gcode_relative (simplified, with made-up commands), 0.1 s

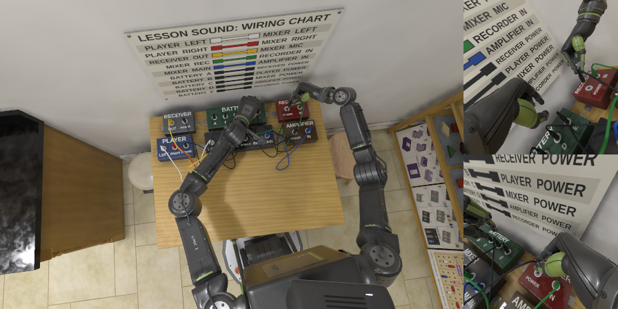R 661 -249 946, -7 58 -81, 99 12 0, 0, tips 15 38 126, 17 52 126, 6 45 66, -10 42 59, -22 41 53. L 671 -87 971, 36 -31 -88, -66 57 -48, 6, tips 15 -32 124, 16 -62 125, 7 -43 75, -10 -40 66, -21 -39 60. Base. Camera 291 120 1965, 20 -6 -98, -27 -96 0

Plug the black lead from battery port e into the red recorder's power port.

T1 G91 G1 X-0.1 Y-0.1 Z-3.6 A1.2 B0.0 C-0.6 S0.0
T2 G91 G1 X0.0 Y0.0 Z0.0 A0.0 B0.0 C0.0 S6.2
